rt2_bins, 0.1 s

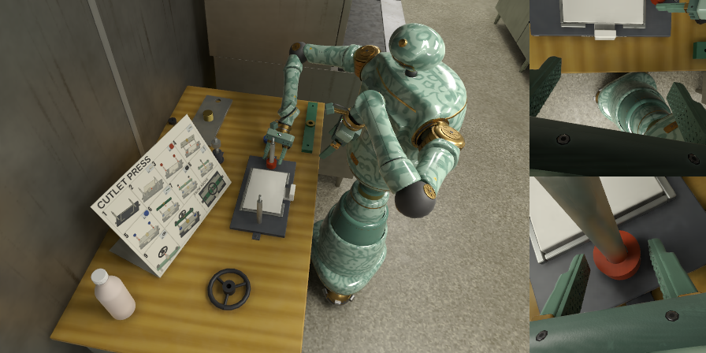R 446 -137 988, 47 54 -70, 75 -66 0, 58. L 341 96 1271, 31 -29 -90, -63 -78 4, 103. Base. Camera 794 820 2051, -21 -62 -76, -96 28 3

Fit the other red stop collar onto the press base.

0 123 121 139 128 128 127 121 128 113 119 124 126 119 16 128 128 128
